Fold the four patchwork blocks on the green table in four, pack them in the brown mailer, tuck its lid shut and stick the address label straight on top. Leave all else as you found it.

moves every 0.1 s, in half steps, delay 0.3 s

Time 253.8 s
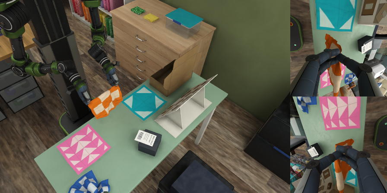C551 R426749441530590469437543564000t500500640i512502643m488505644e319729493 L463749477531590469564457436000t500503641i512495644m488494644e422731587

hold
hold
hold
hold
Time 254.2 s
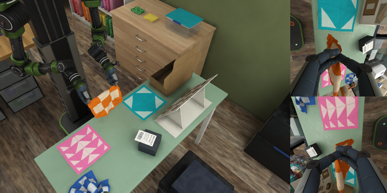C551 R426749442530591470436542565000t500500640i512502643m488505644e318729493 L462749478530590470564457436000t500503641i512495644m488494644e422731588

hold
hold
hold
hold
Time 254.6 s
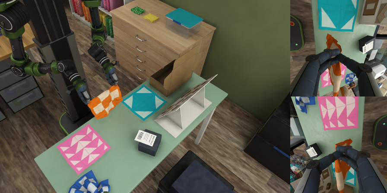C551 R426749442530591470436542565000t500500640i512502643m488505644e318729493 L462749478530591470564457436000t500503641i512495644m488494644e422731588

hold
hold
hold
hold
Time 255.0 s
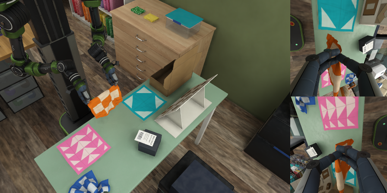C551 R426749442530591470436542565000t500500640i512502643m488505644e318729493 L462749478530591470564457436000t500503641i512495644m488494644e422731588

hold
hold
hold
R497508501 L498508499
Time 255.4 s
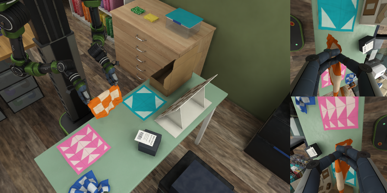C551 R426749442530591470436542565000t500500640i512502643m488505644e318729493 L462749478530590470564457436000t500503641i512495644m488494644e422731588

R497516498502500501500 L497516498502500501500
R493526496503500504500 L495528497503500502500
R493534496 L493534496
R493538496504500505500 L493538496503500504500
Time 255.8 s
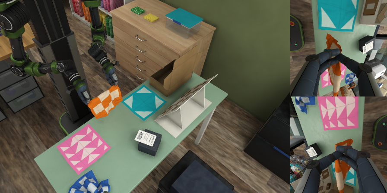C551 R426749442529591470436542565000t500500640i512502643m488505644e318729493 L462749478530591470564457436000t500503641i512495644m488494644e422731588

R494538494504500505500 L493540496504500505500
R495536493504500505500 L496538495
R497534494 L496536495504500505500
R500532491503500502500 L499534493
